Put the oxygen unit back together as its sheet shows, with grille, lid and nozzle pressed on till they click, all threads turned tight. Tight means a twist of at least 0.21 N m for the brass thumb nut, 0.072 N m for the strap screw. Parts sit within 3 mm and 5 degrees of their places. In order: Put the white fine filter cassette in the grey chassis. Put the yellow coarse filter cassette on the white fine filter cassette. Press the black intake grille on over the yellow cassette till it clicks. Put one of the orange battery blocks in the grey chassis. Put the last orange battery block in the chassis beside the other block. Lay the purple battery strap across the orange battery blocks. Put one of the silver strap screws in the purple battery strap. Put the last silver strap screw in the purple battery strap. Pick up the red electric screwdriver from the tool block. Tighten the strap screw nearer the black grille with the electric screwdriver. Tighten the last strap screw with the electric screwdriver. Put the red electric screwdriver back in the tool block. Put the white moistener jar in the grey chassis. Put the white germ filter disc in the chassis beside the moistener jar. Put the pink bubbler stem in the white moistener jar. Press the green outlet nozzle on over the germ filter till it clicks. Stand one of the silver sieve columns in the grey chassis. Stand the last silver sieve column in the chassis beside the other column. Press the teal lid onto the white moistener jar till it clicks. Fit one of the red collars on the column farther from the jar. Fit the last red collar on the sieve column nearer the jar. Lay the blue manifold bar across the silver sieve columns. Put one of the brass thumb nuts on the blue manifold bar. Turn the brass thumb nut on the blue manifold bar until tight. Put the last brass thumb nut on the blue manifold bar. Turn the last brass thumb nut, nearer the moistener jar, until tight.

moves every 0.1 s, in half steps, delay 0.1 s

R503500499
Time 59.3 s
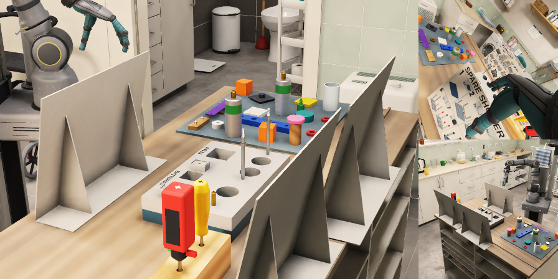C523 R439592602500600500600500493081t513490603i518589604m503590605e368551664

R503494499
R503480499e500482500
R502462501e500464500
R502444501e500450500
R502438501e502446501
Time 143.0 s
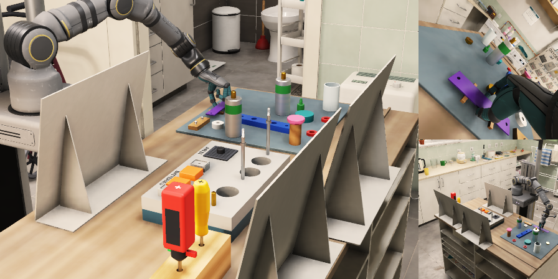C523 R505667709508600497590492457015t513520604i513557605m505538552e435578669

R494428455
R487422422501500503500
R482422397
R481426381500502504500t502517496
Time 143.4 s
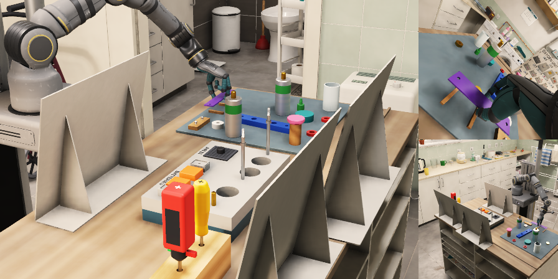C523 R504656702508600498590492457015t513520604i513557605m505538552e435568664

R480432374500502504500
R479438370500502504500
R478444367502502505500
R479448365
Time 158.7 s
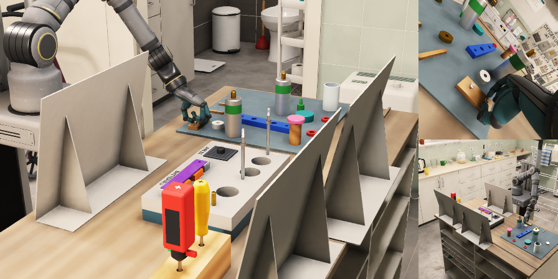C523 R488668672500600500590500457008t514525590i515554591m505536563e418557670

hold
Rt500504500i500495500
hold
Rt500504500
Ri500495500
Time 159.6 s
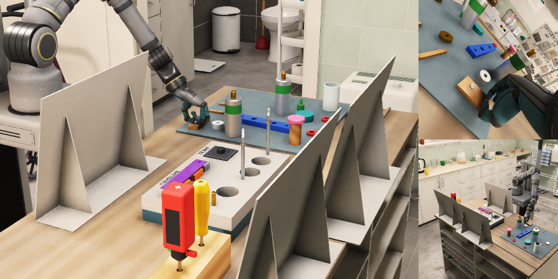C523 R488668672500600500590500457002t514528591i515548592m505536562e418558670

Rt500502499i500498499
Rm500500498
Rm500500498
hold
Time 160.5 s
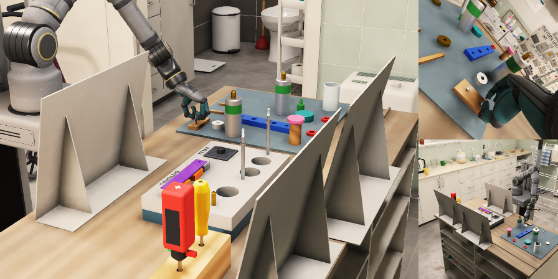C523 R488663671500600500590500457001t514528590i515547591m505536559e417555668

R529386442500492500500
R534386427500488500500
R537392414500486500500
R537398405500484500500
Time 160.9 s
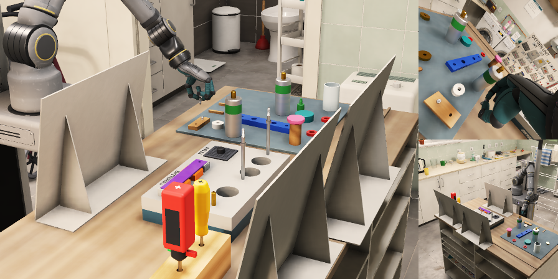C523 R492645663501600500592499462001t514528590i515547591m505536559e415543655

R534408395500480500500
R532414388500478500500
R530424379500476500500
R525434373500474500500
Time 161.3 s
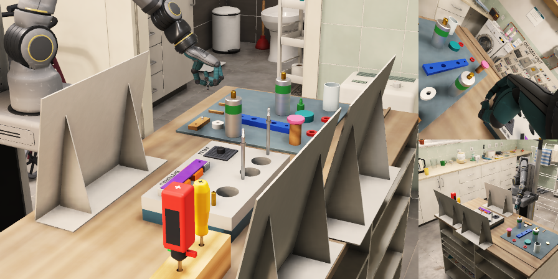C523 R498630646500600500596500472001t514528590i515547591m505536559e412536639

R521448367500472500500
R517460361500468500500
R512476359500466500500
R506490357498466499500
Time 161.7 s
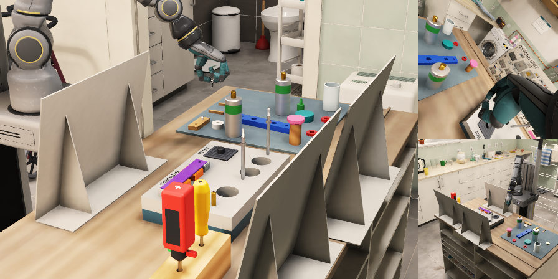C523 R501622625499600501599501488001t514528590i515547591m505536559e409533627

R499506358499466497500
R492522360501464498500
R487538362501464498500
R481552366501464498500
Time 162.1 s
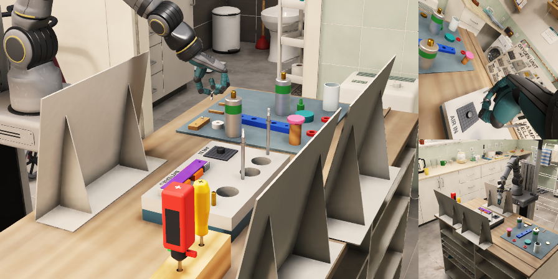C523 R501624603499600500600501507001t514528590i515547591m505536559e411534616

R475568377501466498500
R472582389501468498500
R472586410501474498500
R475584430498480499500
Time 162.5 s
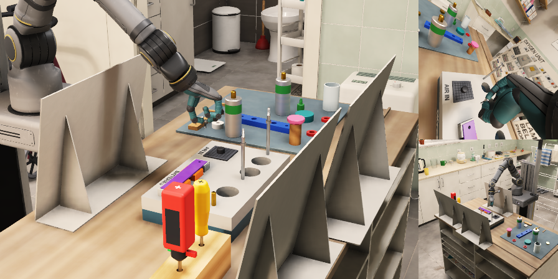C523 R497635583499600501597500526001t514528590i515547591m505536559e415540600

R484570457498488499500
R492554477
R497536492
R499522497
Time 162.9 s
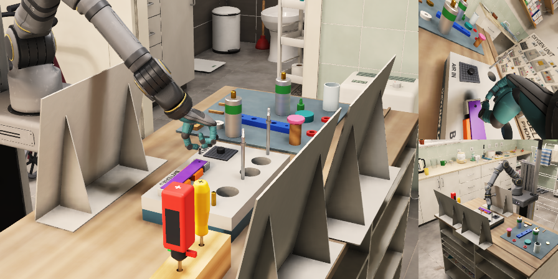C523 R495646576500600500595500532001t514528590i515547591m505536559e417547590

hold
hold
R500502500
hold
hold
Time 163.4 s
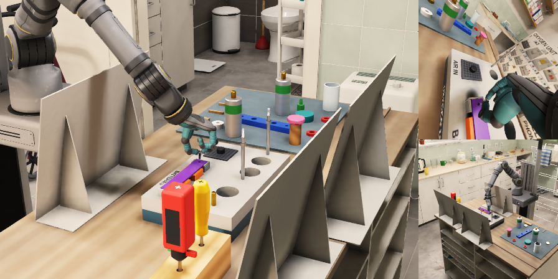C523 R495648576500600500595500532001t514528590i515547591m505536559e418549588

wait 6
R500502500
R500504500
R500506500
R500508500
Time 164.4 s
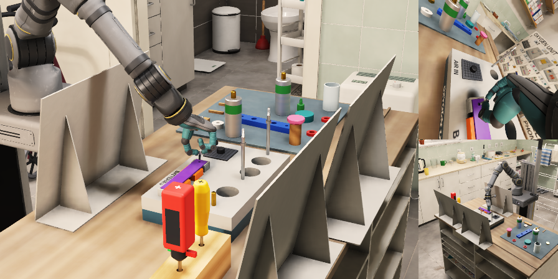C523 R495649576500600500595500532001t514528590i515547591m505536559e418549588

hold
hold
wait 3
R500500500
hold
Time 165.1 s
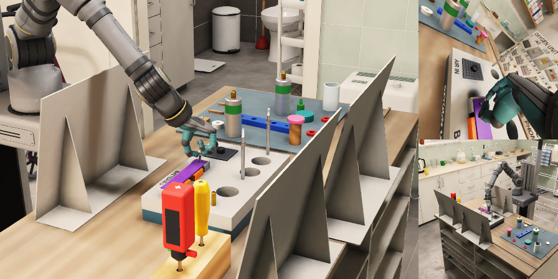C523 R495650576500600500595500532001t514528590i515547591m505536559e418550587

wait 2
R500502500
hold
R500504500
R500506500
hold
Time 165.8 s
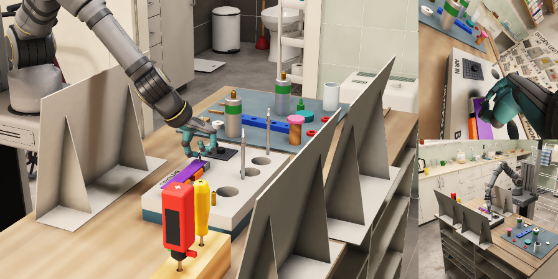C523 R495650576500600500595500532001t514528590i515547591m505536559e418550587

R501502498
hold
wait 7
R500502500
R500504500
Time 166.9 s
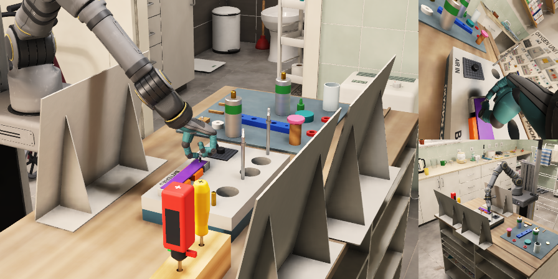C523 R495651576500600500595500532001t514528590i515547591m505536559e419550587

R501506498
R499506497
hold
hold
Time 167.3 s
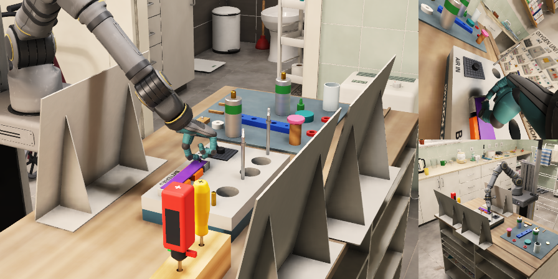C523 R495652576500600500595500532001t514528590i515547591m505536559e419551586

R500500500
hold
hold
hold
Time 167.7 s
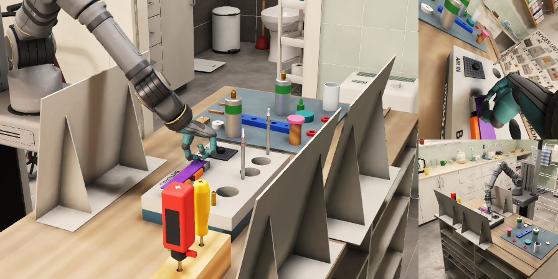C523 R495652576500600500595500532001t514528590i515547591m505536559e419551586

Rt499500500i500499500
Rt500499500i500501500
Rt500498500i500502500
Rt501497500i500503500
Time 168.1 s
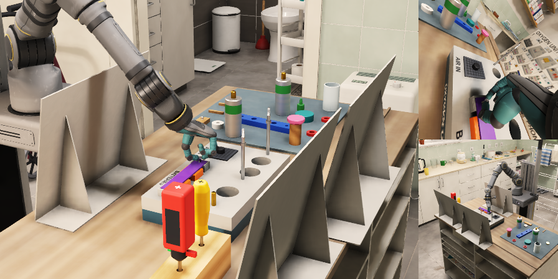C523 R495652576500600500595500532002t514528590i515548592m505536559e419551586

Rt500497500
Rt500499500i499504500m500500501
Rm500500502
R500486500i499503500m500500503
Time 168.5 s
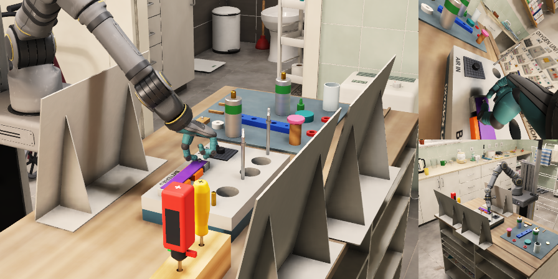C523 R495652576500600500595500532006t514525590i515551592m505536560e419551586

R501462503
R502434518i500501500
R507414543500504500500
R511406573502508501500
